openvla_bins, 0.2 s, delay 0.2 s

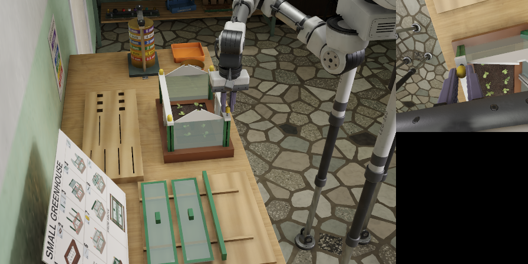R 91 -76 1465, -2 79 61, -99 8 -13, 15. Base. Camera 1013, 1 -79 -61

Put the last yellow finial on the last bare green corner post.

128 129 129 128 128 128 0 128 128 128
